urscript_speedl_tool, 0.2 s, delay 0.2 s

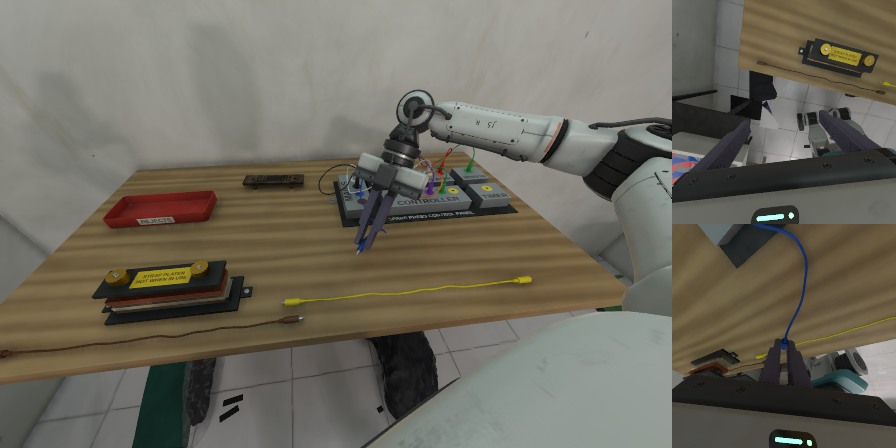R 59 357 350, -32 87 -37, 84 8 -54, 12. L -449 152 60, 0 100 0, 88 0 48, 128. Base. Head -29 42. Camera 439, 0 66 75, 100 0 0

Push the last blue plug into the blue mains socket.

speedl(in_tool([0.073, -0.053, -0.068, 0.01, 0.66, -0.32]), a=5) # right
rq_move(255) # right
speedl(in_tool([0.000, 0.000, 0.000, 0.00, 0.00, 0.00]), a=5) # left
rq_move(0) # left
set_base([0.000, 0.000, 0.00])
set_head([0.00, 0.00])
